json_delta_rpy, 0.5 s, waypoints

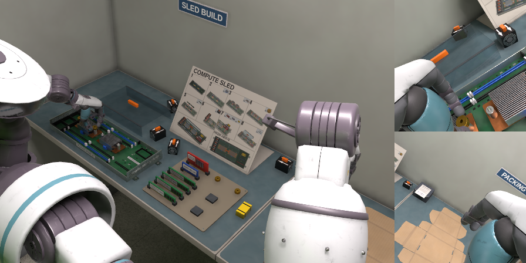R 429 -545 531, 0 0 -100, 100 0 0, 119, tips 21 -14 152, 30 130 154, 6 130 155. L 601 509 59, 1 0 -100, -100 0 -1, 8, tips 21 -39 153, 24 -78 155, 9 -55 87. Base. Camera -206 -756 1133, 60 52 -60, 67 -75 2

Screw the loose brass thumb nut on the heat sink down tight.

{"right": {"position": {"x": 0.1, "y": 0.1, "z": -0.1}, "thumb": {"thumb_x": -0.1, "thumb_y": 0.1, "thumb_z": 0.0}, "index": {"index_x": 0.0, "index_y": -0.1, "index_z": 0.0}}, "left": {"position": {"x": 0.0, "y": 0.0, "z": 0.1}, "grip": 0.00, "thumb": {"thumb_x": -2.5, "thumb_y": -13.3, "thumb_z": -3.0}, "index": {"index_x": 3.8, "index_y": 14.0, "index_z": -3.1}, "middle": {"middle_x": 0.0, "middle_y": 0.0, "middle_z": -0.3}}}
